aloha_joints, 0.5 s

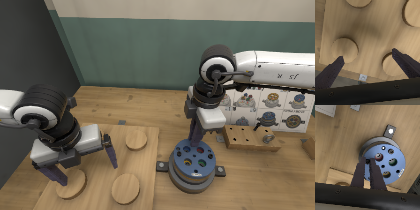R joints 97 32 -96 107 -85 86 -24, 420 -102 105, 0 0 -100, -99 -16 0, 12. L joints 99 56 -106 133 -92 81 -81, 326 203 70, 0 0 -100, 38 -92 0, 128. Torso joints 386. Base. Camera 153 3 502, 73 2 -68, 3 -100 0
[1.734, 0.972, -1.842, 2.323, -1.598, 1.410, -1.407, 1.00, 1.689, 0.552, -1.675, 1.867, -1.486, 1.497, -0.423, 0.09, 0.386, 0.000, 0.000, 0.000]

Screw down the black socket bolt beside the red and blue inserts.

[1.736, 0.971, -1.841, 2.324, -1.596, 1.412, -1.407, 1.00, 1.724, 0.552, -1.715, 1.871, -1.468, 1.469, 0.762, 0.00, 0.385, 0.000, 0.000, 0.000]
